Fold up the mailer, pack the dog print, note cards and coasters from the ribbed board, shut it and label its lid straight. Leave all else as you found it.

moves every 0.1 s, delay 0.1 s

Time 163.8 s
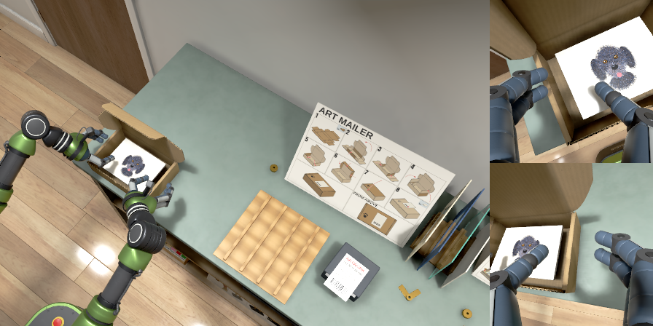C564 R435819387522559578590518461055t500464646i512535647m488535647e392811268 L391827422550577539544517412055t500537645i512465647m488465647e311804345

R509492506512493491500 L513497499516517502500
R509492507512492491500 L514498499516517502500
R509493508512492491500 L515501499515518503500
R509493508512492491500 L517505500514517503500
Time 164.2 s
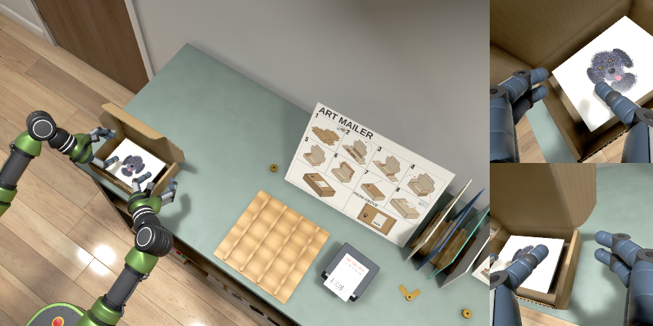C564 R438816390520546587595513471055t500464646i512535647m488535647e394811268 L396826422556571542526533409055t500537645i512465647m488465647e313804346

R510493509512492491500 L518513501510512502500
R510493509512492491500 L517520501506507501500
R510493509512492491500 L512522501
R509493508511493492500 L507519500
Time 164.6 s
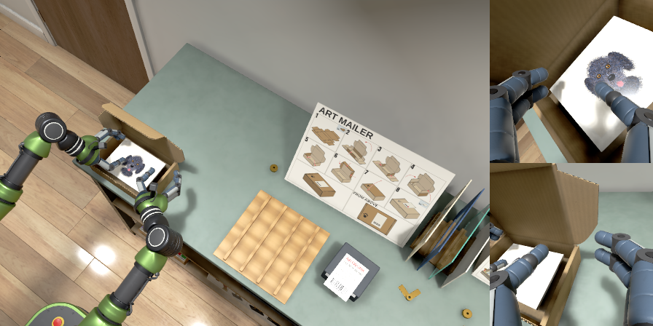C564 R441813394515530594598505482055t500464646i512535647m488535647e398810271 L403831422561567542510545411055t500537645i512465647m488465647e316802347

R506494506508495494500 L502512500
hold
hold
L499504500
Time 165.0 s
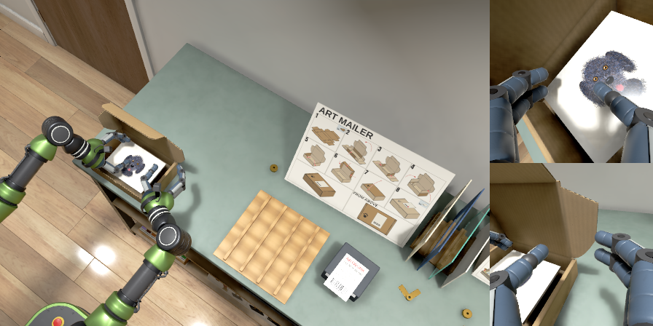C564 R443812395512521597599500488055t500464646i512535647m488535647e400808272 L404834422562567541510546412053t500535645i512465647m488465647e316802347

Lt500503501
Lt500504501
hold
L499503501501500500500t500505502
R500500501 Lt500506502
hold
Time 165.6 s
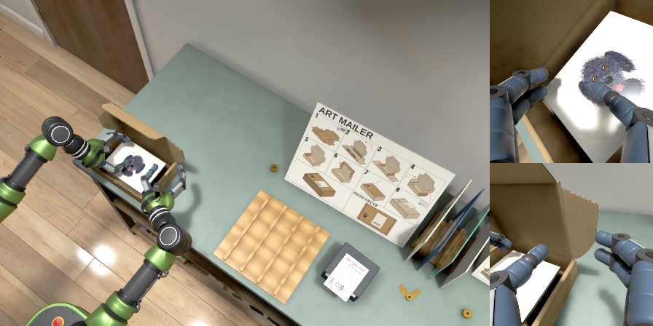C564 R443812396512521597599500488055t500464646i512535647m488535647e400808273 L404834422562567541510546412052t500534645i512465647m488465647e316802347

Lt500506501
Lt500506501
Lt500507501
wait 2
R508499511500496500500 Lt500508501
R516499521500493500500 Lt500508500
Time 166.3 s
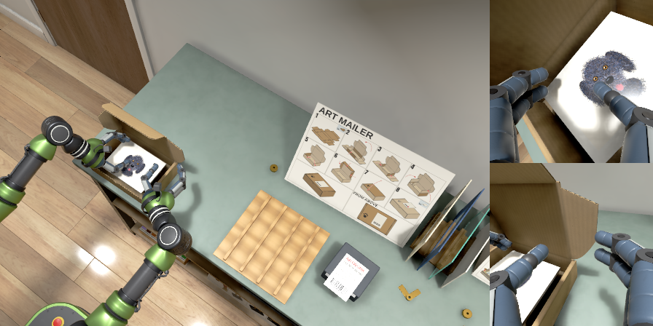C564 R443812396512521597599500488055t500464646i512535647m488535647e400808273 L404834422562566541510546412053t500535646i512465647m488465647e316802347

R524499530500491500500
R523500532500491500500
R512499526
R498498519 Lt500508501
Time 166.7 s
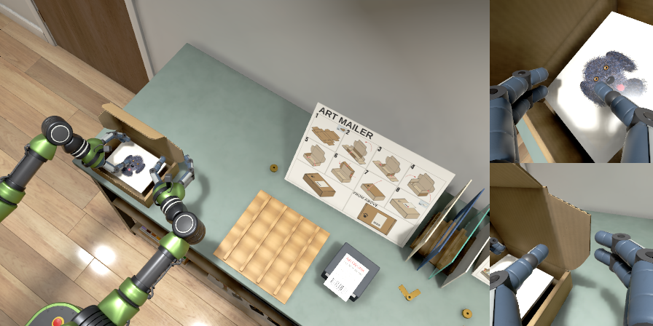C564 R449812404503521598600500496055t500464646i512535647m488535647e409802283 L404834422562566541510546412054t500536645i512465647m488465647e316802347

R488499514500501500500
R484499511500504500500
R486500508500510500500
R488500504500515500500
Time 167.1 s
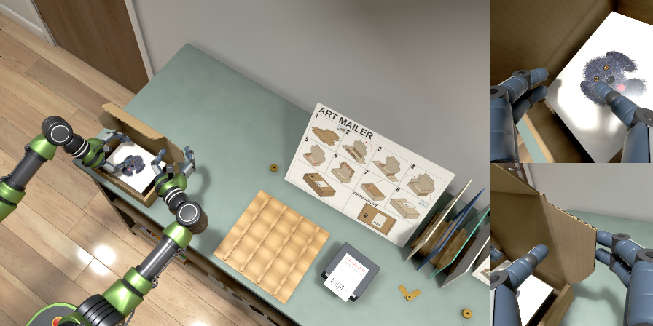C564 R448812410502520598600500498055t500464646i512535647m488535647e410799287 L404834422562566541510546412055t500536645i512465647m488465647e316802347

R491500501500520500500
R492499499500522500500 Lt500508501
R492499499500523500500
R492499499500523500500
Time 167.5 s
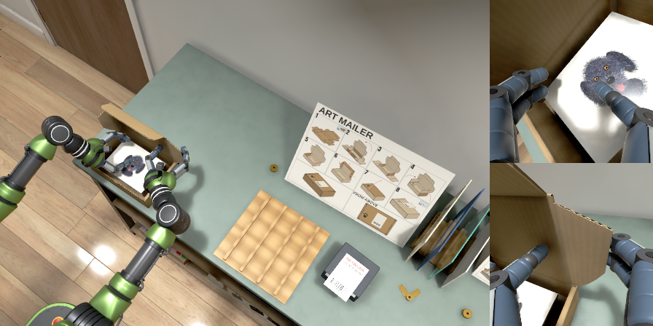C564 R445812411521521595598500479055t500464646i512536647m488537647e402804282 L404834422562566541510546412055t500536645i512465647m488465647e316802347

R492499499500523500500m500498500
R491499499500524500500
R489499499501524499500m500496500
R486499498501523499500
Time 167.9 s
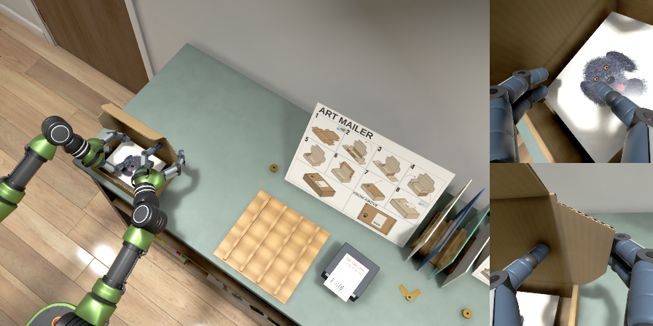C564 R443812411544522587589500455056t500464645i512536647m488538647e395808278 L404833422562566541510546412055t500536645i512465647m488465647e316802347

R479499498501521500500m500495499 Lt500509501
R473499499501517500500t500499500
R471499499501506500500
R473499499500494500500m500494500
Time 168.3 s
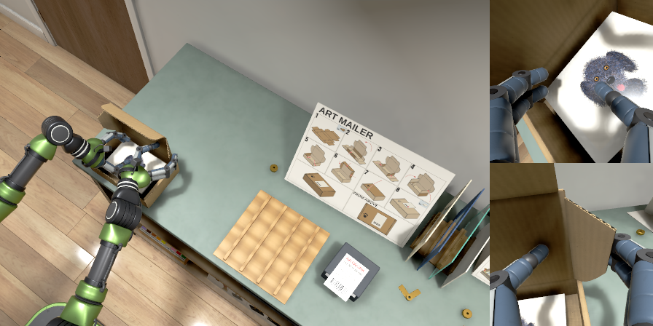C564 R439812410564521574576500435056t500464646i512536647m488537647e388810276 L404833422562566541510546412055t500536645i512465647m488465647e316802347

R479500498500484500500
R483500498500479500500m500494499
R488499497500477500500m500494499
R490498498501477500500i500498500
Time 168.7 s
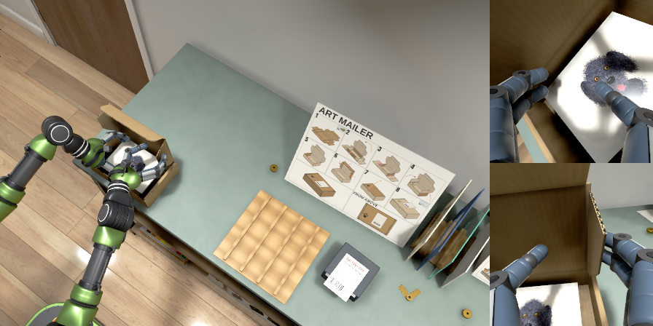C564 R431812409555521581583500444056t500463645i512537647m488536647e387810273 L404833422562566541510546412055t500537645i512465647m488465647e316802347

R493498498501477500500
R494498499501477500500i500497499
R495498499500481500500i500496499
R496498499500487500500i500495499
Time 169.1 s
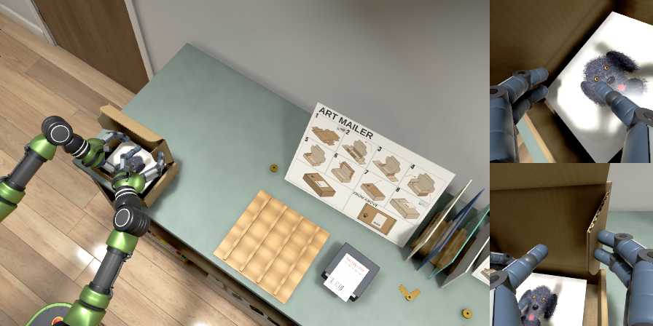C564 R428812409533521592594500466056t500463645i512539647m488534646e391810274 L404833422562566541510546412055t500537645i512465647m488465647e316802347

R497499499500491500500i500494499 Lt500509502
R499500499500494500500m500498500
R504500496500499500500i500493499m500499500
R510500492500505500500 L499504499
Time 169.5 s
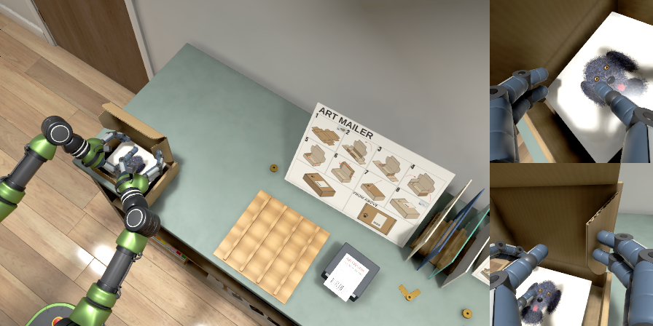C564 R427811409521520596598500479055t500463645i512538646m488533646e393809275 L404833422562566541510546412055t500537646i512465647m488465647e316802347

R514501488499510500500m500501500 L494494498t500509500
R516501485499511500500m500502500 L488482497500499500500
R516500483500511500500i500497500m500503500 L479475495498495495500
R514499481500510500500i500498501 L473473495497492490500t500498499
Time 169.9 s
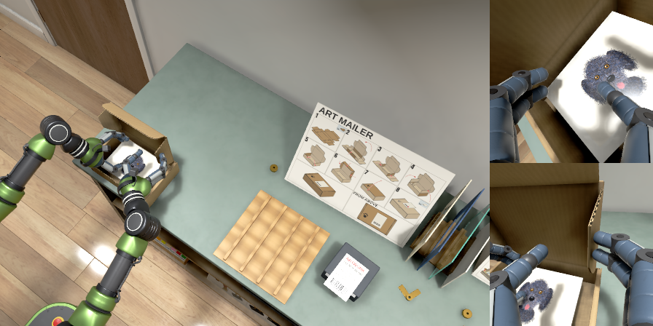C564 R431812406528521594596500472053t500463645i512533646m488533646e392810272 L403832422562567541510546412061t500543647i512465647m488465647e315802347

R512499479501508502500i500499501 L469479493495488485500t500493499
R511499478501506504500i500501501 L468484494494486483500t500493499
R511501479502505507500i500503500 L469488495493486481500t500495500
R510502480502504509500 L469489496493486481500
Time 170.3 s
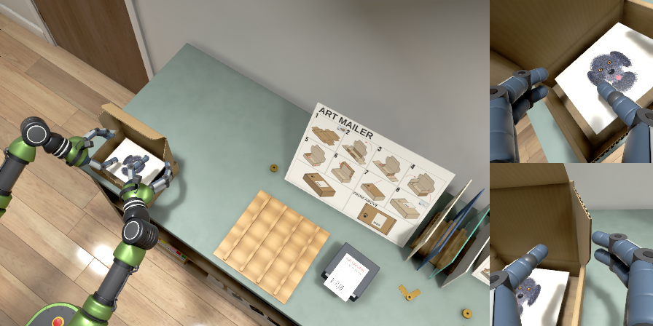C564 R436812399537521591592503462053t500463645i512532647m488535646e390812266 L392824421566559546529537412057t500538646i512465647m488465647e305808339

R508502482503503511500 L471490498493486481500t500499500
R507502482504502512500 L473490500492486481500
R506502483504501513500i500501500 L476491503491486480500
R505502484504501514500 L479492506490487480500
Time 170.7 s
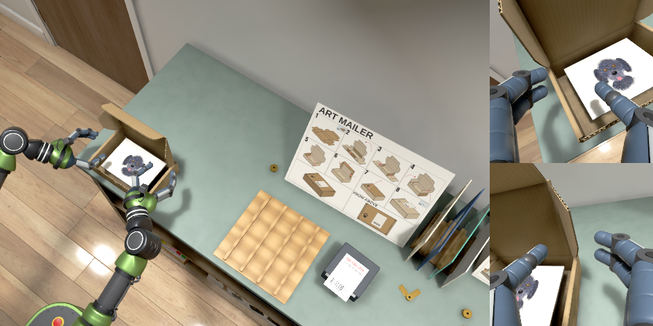C564 R439813393537523590590515459055t500463645i512535647m488535646e388813262 L383820420570549553549522415055t500537646i512465647m488465647e298812330

R506502485504501514500 L481493509490488480500
R505502486504501514500 L484493511489489480500
R505502486504500514500 L485493513489489481500
R505502486503500513500 L486493515489489481500
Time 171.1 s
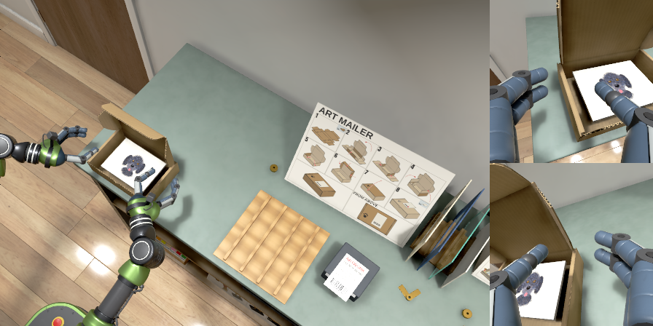C564 R440814389534525591587529459055t500463645i512535647m488535646e388813260 L378818423572541556561502421055t500537646i512465647m488465647e295813327

R503501490502500509500 L487493516489490480500
L487494516488490480500
L488494516488490480500
L488494515489490481500
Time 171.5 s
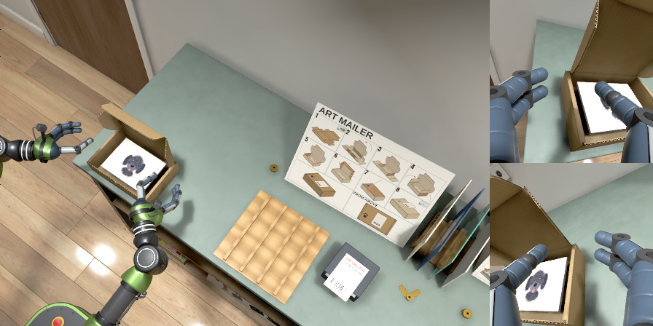C564 R442814385531526591583540460055t500463645i512535647m488535646e387814258 L374816428573532560567478430055t500537646i512465647m488465647e293813326

L491495510492493486500
L495497505
hold
hold
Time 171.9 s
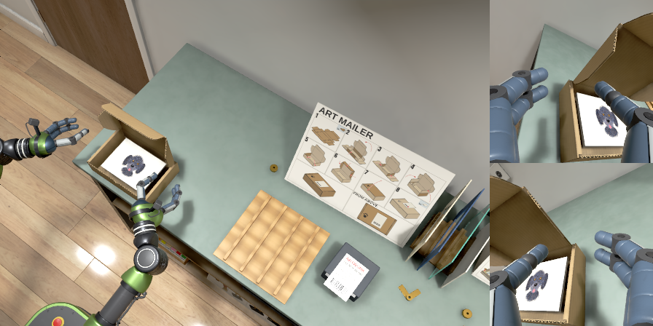C564 R442814385531526591582540460055t500463645i512535647m488535646e387814258 L371814433573526563568459439055t500537646i512465647m488465647e293813326

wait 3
R500499498
hold
hold
R501491501499500508500t500492500i500509500m500509500 L502490500493500499500t500508500i500492500m500492500
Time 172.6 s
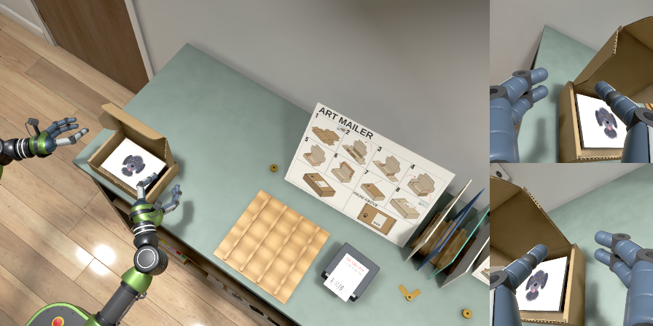C564 R442814385531526591582540460055t500463645i512535647m488535646e387814258 L371814433573526563568459439055t500537646i512465647m488465647e293813326

R502482504497500515500t500489500i500511500m500512500 L504482502486500498500t500511500i500489500m500489500
R502474507496501520500i500510500 L506474504480500497500m500490500
R503472508495501522500 L507473504477500497500
R502471508495500523500m500502500 L507472504477500496500
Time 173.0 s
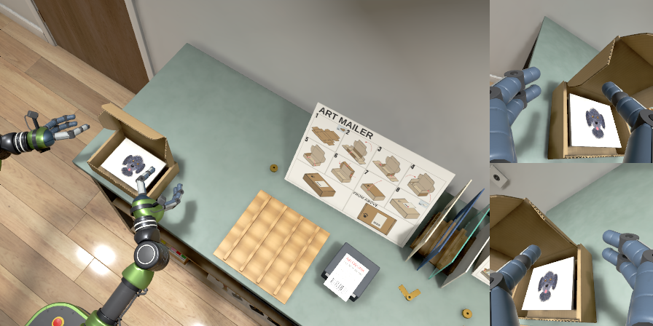C564 R442809387527534590575551458075t500453646i512545647m488546646e389813260 L372809434573534559567449446075t500547646i512455647m488455647e293813328

R503472508494500524500 L507472503477500497500
R503471508494500523500 L507471503477500496500
R503472509495500523500 L507472504477500497500
R505473512495500523500 L509473507477500496500
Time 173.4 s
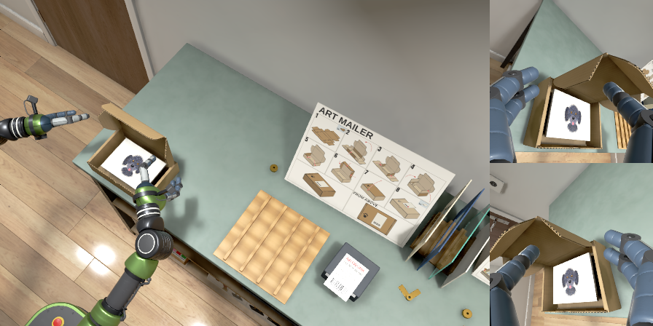C564 R443800390516545588559566454077t500452645i512546647m488547646e393812266 L375801435575545549564434462077t500547646i512454647m488454647e296811334

R507476518495500522500 L514475510478500497500
R508484530496500517500 L524484517483500497500
R505494540 L535493520489500498500
R495499540 L539499514
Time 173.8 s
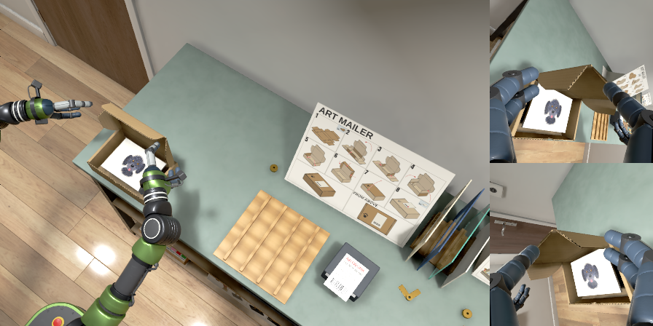C564 R445794397505552585543576451077t500452645i512546647m488547646e400808274 L380794439577552537562425478077t500548646i512454647m488454647e299808344

R485501532 L538500502
R478500519 L529500489
R475499510 L521499481
R474500507500499498500 L517500480503501501500
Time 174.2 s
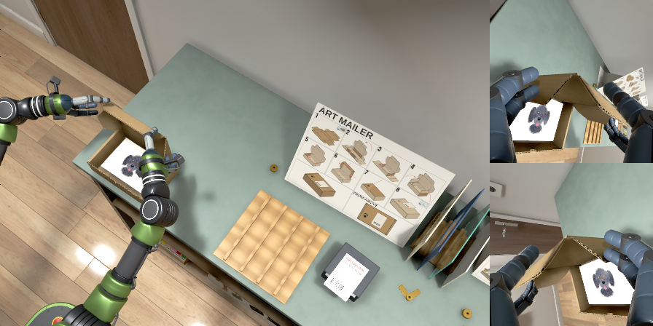C564 R440795407504553585542576450077t500452645i512546647m488547646e401805282 L393794439577553536561424480077t500548646i512454647m488454647e305805347

R476501508500498496500 L516501482504502502500
R483501507500498496500 L512502488504503502500
R491501504 L507502493
R496500501500499499500m500499501
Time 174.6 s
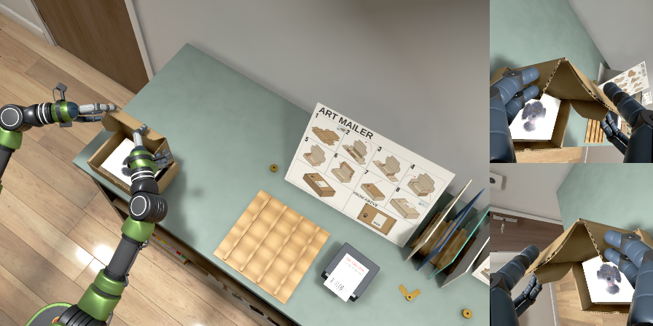C564 R434795410505553585545574451077t500452645i512546647m488548646e399805282 L397795435577553536563426476077t500548646i512454647m488453647e306806346

hold
Rm500498501
hold
R497504494503499497500t500505500i500495500m500501500 L496503494504501498500t500495500i500504500
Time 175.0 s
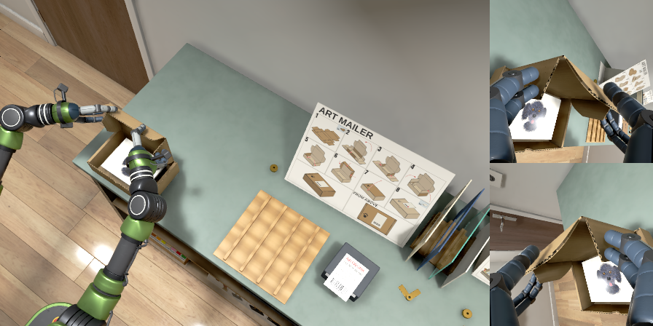C564 R434795410504553585546574451077t500452645i512546647m488548647e399805282 L397795434577553536563426475077t500548646i512454647m488453647e306806346

R491511485508496492500m500501500 L489510486510503496500
R485518476512494488500t500505500i500495500 L482518477516506494500t500495500i500504500
R482522470514492485500t500504500m500496500 L479522473520508493500t500496500m500504500
R481524470515491483500t500505500i500497500m500493500 L478523472521509492500t500486498i500510499m500513499
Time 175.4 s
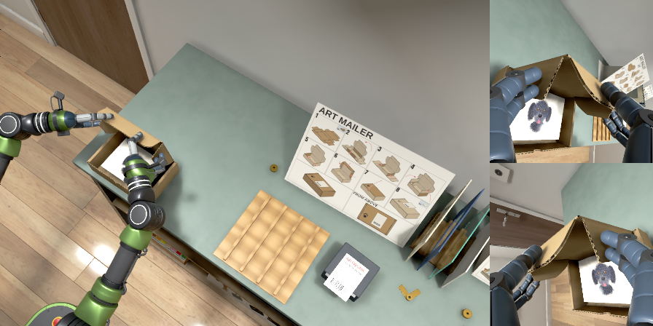C564 R431799405505546589555573459072t500456645i512542647m488549647e396808278 L394799430580546538558427465071t500544646i512458647m488453647e303808341

R482525471516490483500t500507500i500495500m500491500 L480525473522509492500t500476495i500517497m500520498
R484526474516490482500t500508499i500494499m500491499 L482526475522509492500t500479496i500515498m500517499
R485526476515490482500 L483527477522510493500t500483497i500513498m500515498
R488521481512492485500t500496500i500503500m500497500 L486523482518508495500t500492500i500506500m500508500
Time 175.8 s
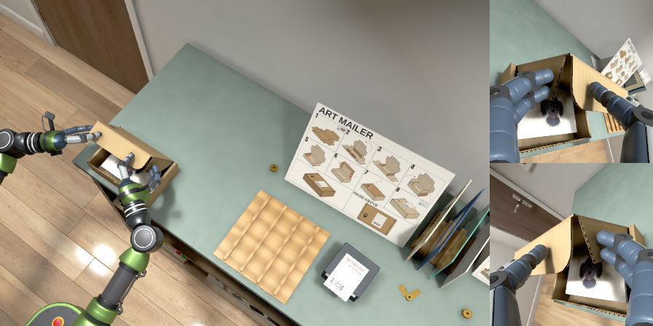C564 R424808395502527596574565480057t500465645i512536646m488541646e390812265 L387807420588527539546435439037t500526643i512474645m488470646e296812330

R492513487507495490500 L491515489512505497500t500498501i500502501m500503500
hold
Rm500497500 L499503498t500500501i500498501
Lt500501501m500499501
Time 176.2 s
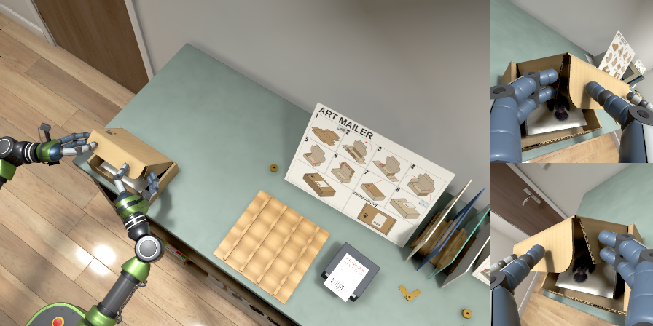C564 R423811392500521598580559487065t500459645i512540646m488542647e389813263 L385810418591520537542441431034t500526644i512476646m488473646e295812329

Li500498501m500498501
Rm500496500 L500499499500500500500
hold
hold
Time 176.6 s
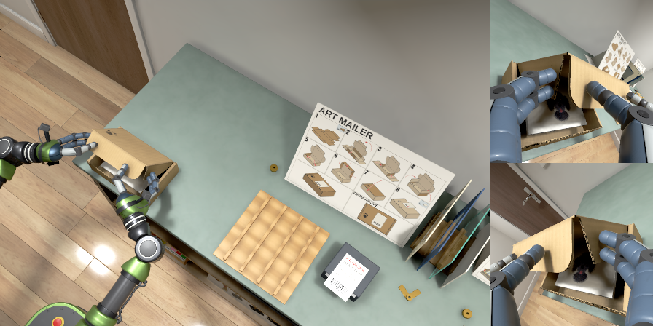C564 R423811392500521598580559487065t500459645i512540646m488542647e389813263 L384810418591520537541441431037t500527645i512474646m488471646e295812329

Rm500496500
Rm500496500
Lt500501500i500499500
R500499499m500496500 L501502500500500501500
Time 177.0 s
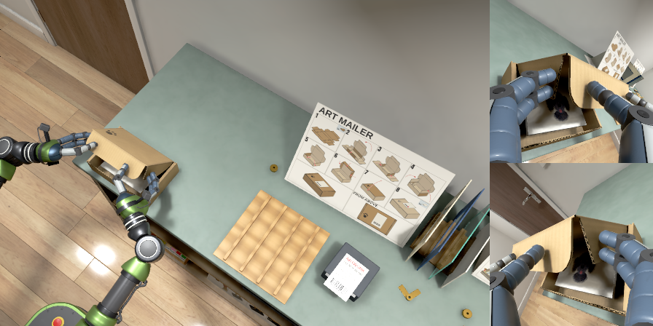C564 R423811392500521598580559487065t500459645i512540646m488541647e389813263 L384810418591519537541441431038t500527645i512474647m488471647e295813329

R500500499501500500500 L502503500500501502500
L503503500i500499500m500499500
hold
R500499500
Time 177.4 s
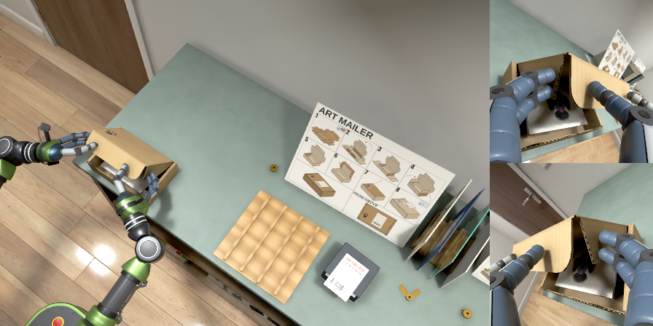C564 R423811392500521598580559488064t500459645i512540646m488540647e389813263 L385811418591520537541441430040t500528645i512473647m488470647e295812329

hold
Lt500500501
hold
R501498499499501502500t500504500i500495500m500499500 L500502498498499503500
R503493497495502507500t500505500i500496500m500496500 L498504495495496508500t500500499
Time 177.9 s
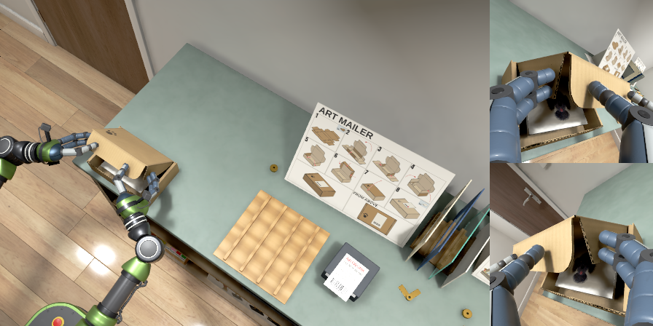C564 R423811392500521598580559487063t500459645i512540646m488540647e389813263 L385811418591521537542441431041t500529646i512472647m488470647e295812329

R505488495491504512500t500506500i500496500m500495500 L496506491491493513500t500501499i500499500m500499500
R506485494489505516500t500506499i500496499m500493499 L494507489489491516500t500502499i500497500m500497500
R507486495488505517500t500505499i500496499m500493499 L493507488488491517500t500503500i500496500m500496500
R508489498487505518500t500498500i500499500m500497500 L493507488488491517500t500505500i500493500m500494500
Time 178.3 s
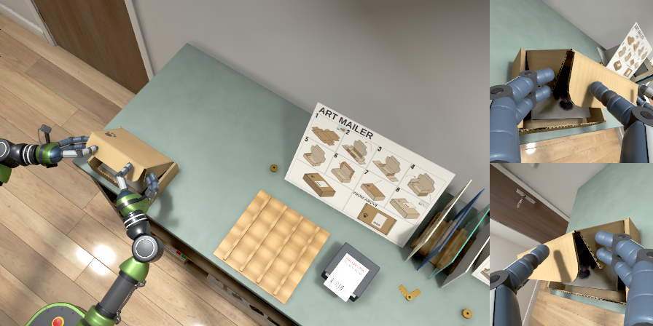C564 R425808391500532595569568477052t500467645i512534646m488536646e389813263 L383813415583538540556442441046t500532645i512470647m488467647e294814324

R510492501487505518500i500501501 L493507488488490518500t500505501
R511496504487505518500 L492508489488490518500t500505501m500498500
R511500505487506518500 L493506490488490518500
R512502507487506518500 L495502492488490517500m500501500
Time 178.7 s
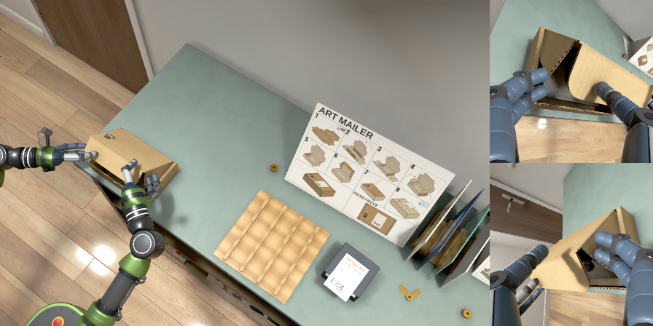C564 R427806392498544590555575464055t500463645i512536647m488535647e391812264 L380816412571556542570446453056t500538645i512465647m488463647e293814321

R513504508487506518500 L497498493489490517500
R513506509487505517500 L499495495489491517500
R514508511487505517500 L500494496489491517500t500499500
R514514514487505517500 L500494497488490517500
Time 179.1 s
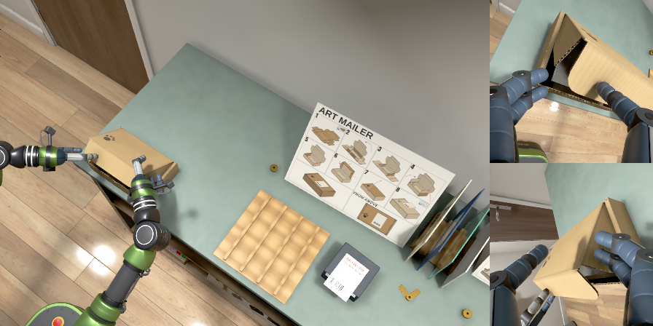C564 R431808394493556583537578450055t500463645i512536647m488535647e394811269 L379816410555574540584456468057t500539646i512465647m488464647e294814322

R515522518487505517500 L500494497488490517500t500498500
R516534523488505516500 L499495497488490518500
R514542524490504513500 L499494497488491518500t500498500
R508540519493503509500 L499495497488491518500t500497500
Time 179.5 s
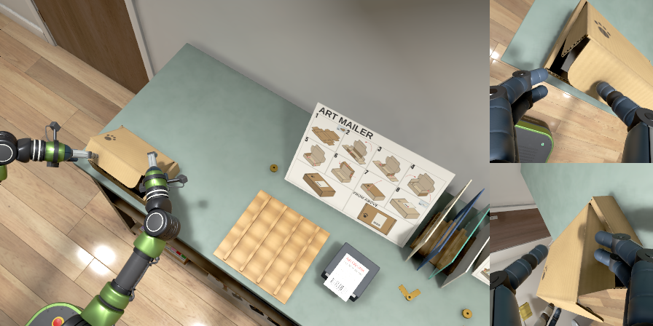C564 R436817401486565575519576437055t500463645i512536647m488535647e399807276 L379815409535587534593469482057t500539646i512465647m488464647e300812328

R501532511496500503500 L499495498489491516500
R497519505495495497500 Lt500497500
R494509502494490491500 L500497494495496507500
R493504502492486488500m500502500 L501496482492499507500
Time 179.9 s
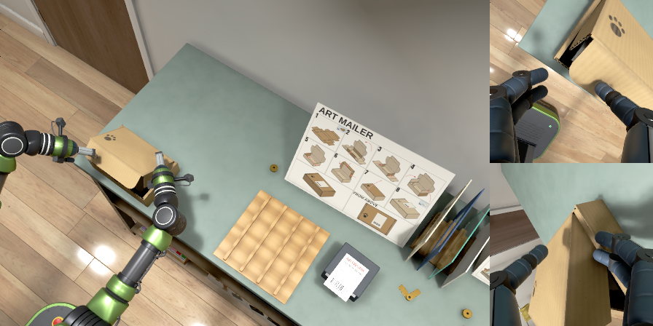C564 R437826405483569570518572433054t500463645i512536647m488533646e402805281 L378813408519595526598483493055t500536645i512465647m488464647e306809335

R492504502492485487500 L503495469488500509500
R492503502491484487500m500505501 L506496460485500511500
R492504502491484487500m500506501 L508500455484500511500
R492503502491483487500m500508502 L512510453484500511500t500501500
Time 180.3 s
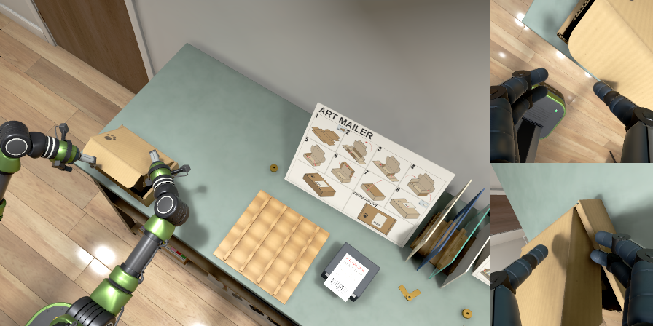C564 R435827405482578560539562432053t500463645i512536647m488531645e405802286 L379813398509599514600492495053t500535645i512465647m488464647e310808337

R491504501491483487500m500509502 L515519453485500511500
R491504501491483486500m500510502 L518527454486500510500
R491505500491483486500t500501501m500510502 L518529460487500508500t500501500
R491505500491483486500m500511502 L512521473491500505500
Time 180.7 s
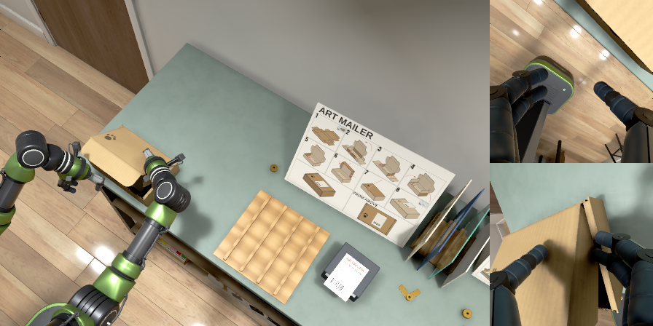C564 R433828406484585550559549435054t500463645i512536647m488531646e407797293 L384819383497600497600503496054t500536645i512465647m488464647e314807335

R491506500491484488500t500501501m500512501
R493505499494489491500t500501500m500513501 L502503495
R495505499496493495500t500501500m500513501
Rm500513501
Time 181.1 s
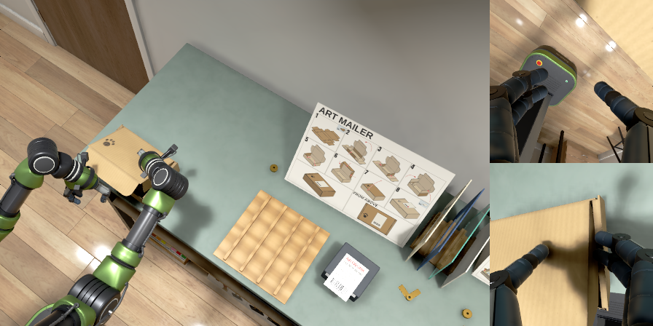C564 R432828406488591541573536442053t500464646i512536647m488533646e408793298 L386823378494599491600506496055t500536645i512465647m488464647e315807333

Rm500513501
Rm500513501
hold
R499505499499501499500t500499500m500514501 L501498505
R500505501499502499500 L504496512500501500500
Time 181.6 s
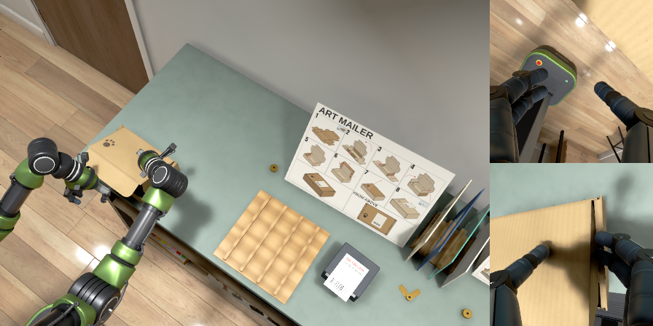C564 R431828407489591540574535442053t500464646i512536647m488534646e408792299 L387823378494599491600506496055t500536645i512465647m488464647e315807333

R500505501499503499500m500514501 L507495518500503500500
R500505501m500514501 L509495522
Rm500514501 L508499519501503500500
L506505514502503499500
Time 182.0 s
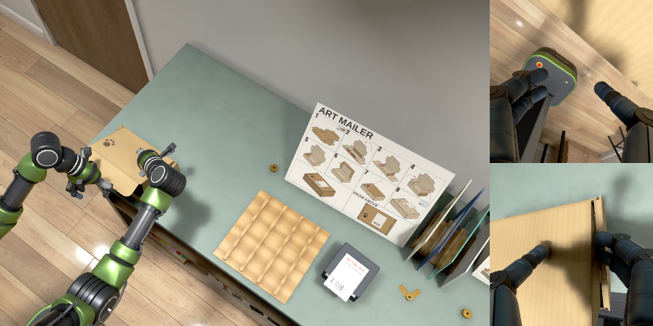C564 R431828407490591539572534440055t500463646i512536647m488535646e408792299 L389822383494599491600506493055t500536645i512465647m488464647e319805338

L505510509502504498500
L504513506502503498500
L506512507504504497500
Rm500514502 L508511509506506496500
